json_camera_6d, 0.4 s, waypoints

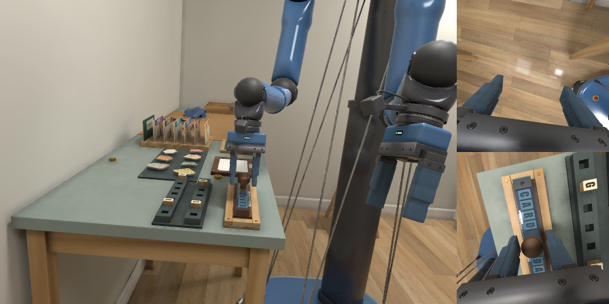R 38 72 840, -7 100 2, -100 -7 2, 44. L 253 81 509, -29 96 1, -6 -3 100, 94. Base. Camera 348, 7 -97 -25
{"right": {"position": [0.038, 0.072, 0.840], "rotation": [-0.025, 0.019, -1.000, -0.997, -0.074, 0.023], "gripper": 0.044}, "left": {"position": [0.253, 0.081, 0.509], "rotation": [-0.954, -0.292, -0.067, -0.062, -0.026, 0.998], "gripper": 0.094}, "base": [0.000, 0.000, 0.000]}

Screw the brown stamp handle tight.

{"right": {"position": [0.038, 0.071, 0.840], "rotation": [-0.001, 0.236, -0.972, -0.998, -0.065, -0.015], "gripper": 0.044}, "left": {"position": [0.253, 0.081, 0.509], "rotation": [-0.954, -0.292, -0.067, -0.062, -0.026, 0.998], "gripper": 0.094}, "base": [0.000, 0.000, 0.000]}
